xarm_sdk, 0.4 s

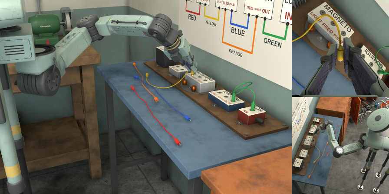R 807 6 133, 64 21 -74, 64 -69 35, 12. Base. Camera 235 -1085 542, 30 86 -41, 94 -33 -1
arm.set_servo_cartesian([806.5, 6.3, 133.4, 154.4, -35.1, 58.2])
arm.set_gripper_position(82)
base.move(0.0, 0.0, 0.0)

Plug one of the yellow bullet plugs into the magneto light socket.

arm.set_servo_cartesian([829.7, 64.2, 137.4, 153.9, -51.6, 51.2])
arm.set_gripper_position(3)
base.move(-0.1, 0.0, 0.0)
